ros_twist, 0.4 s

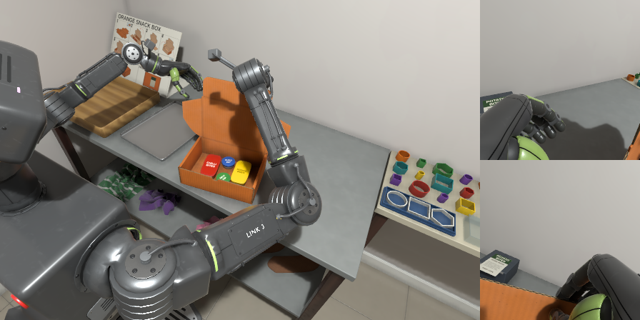R 611 -78 1140, 29 36 -89, 95 -1 31, 0, tips 15 43 121, 18 55 124, 4 56 124, -12 58 122, -27 66 109. L 623 131 1063, -7 -71 -70, -97 21 -11, 52, tips 15 -13 124, 21 -80 125, 4 -80 125, -13 -81 122, -27 -83 110. Base. Camera -41 -400 1564, 64 32 -70, 49 -87 6

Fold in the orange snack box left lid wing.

right_twist: {linear: {x: 0.001, y: 0.000, z: 0.009}, angular: {x: 0.00, y: 0.00, z: 0.00}}
right_gripper: {position: 0.003}
right_thumb: {thumb_x: 0.000, thumb_y: -0.023, thumb_z: 0.006}
right_index: {index_x: -0.003, index_y: 0.020, index_z: 0.003}
right_middle: {middle_x: 0.000, middle_y: 0.017, middle_z: 0.003}
right_ring: {ring_x: 0.000, ring_y: 0.015, ring_z: 0.003}
right_little: {little_x: -0.001, little_y: 0.013, little_z: 0.000}
left_twist: {linear: {x: 0.002, y: 0.000, z: 0.000}, angular: {x: 0.00, y: 0.00, z: 0.00}}
left_gripper: {position: 0.052}
left_thumb: {thumb_x: 0.000, thumb_y: 0.000, thumb_z: 0.000}
left_index: {index_x: 0.000, index_y: 0.000, index_z: 0.000}
left_middle: {middle_x: 0.000, middle_y: 0.000, middle_z: 0.000}
left_ring: {ring_x: 0.000, ring_y: 0.000, ring_z: 0.000}
left_little: {little_x: 0.000, little_y: 0.000, little_z: 0.000}
cmd_vel: {linear: {x: 0.000, y: 0.000}, angular: {z: 0.000}}
